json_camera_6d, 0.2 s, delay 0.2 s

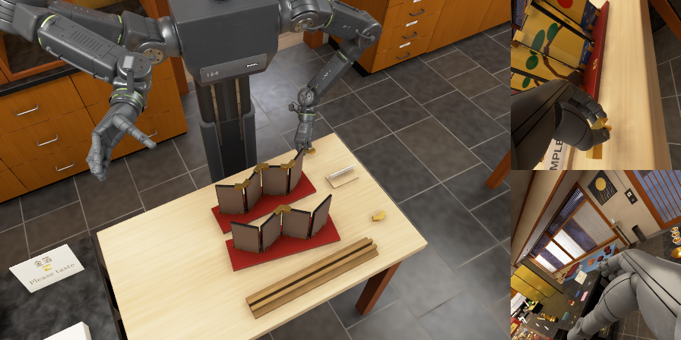R -228 -22 702, 55 73 -41, -84 49 -25, 81, tips 13 -10 103, 18 89 104, 3 90 105, -11 90 102, -24 88 86. L 183 -75 1533, 23 72 66, 44 -68 59, 11, tips 12 -25 104, 20 -49 106, 5 -50 106, -8 -34 51, -17 -33 46. Base. Camera 2011, -4 -59 -80
{"right": {"position": [-0.228, -0.022, 0.702], "rotation": [-0.016, -0.486, -0.874, -0.837, 0.485, -0.255], "gripper": 0.081, "thumb": [0.013, -0.010, 0.103], "index": [0.018, 0.089, 0.104], "middle": [0.003, 0.090, 0.105], "ring": [-0.011, 0.090, 0.102], "little": [-0.024, 0.088, 0.086]}, "left": {"position": [0.183, -0.075, 1.533], "rotation": [-0.867, -0.152, 0.474, 0.440, -0.681, 0.586], "gripper": 0.011, "thumb": [0.012, -0.025, 0.104], "index": [0.020, -0.049, 0.106], "middle": [0.005, -0.050, 0.106], "ring": [-0.008, -0.034, 0.051], "little": [-0.017, -0.033, 0.046]}, "base": [0.000, 0.000, 0.000]}

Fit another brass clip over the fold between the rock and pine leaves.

{"right": {"position": [-0.228, -0.022, 0.702], "rotation": [-0.017, -0.484, -0.875, -0.836, 0.486, -0.253], "gripper": 0.081, "thumb": [0.013, -0.010, 0.103], "index": [0.018, 0.089, 0.104], "middle": [0.003, 0.090, 0.105], "ring": [-0.011, 0.090, 0.102], "little": [-0.024, 0.088, 0.086]}, "left": {"position": [0.207, -0.073, 1.435], "rotation": [-0.883, -0.124, 0.452, 0.403, -0.695, 0.595], "gripper": 0.000, "thumb": [0.015, -0.048, 0.095], "index": [0.018, -0.037, 0.101], "middle": [0.005, -0.039, 0.100], "ring": [-0.008, -0.035, 0.048], "little": [-0.018, -0.033, 0.044]}, "base": [0.000, 0.000, 0.000]}
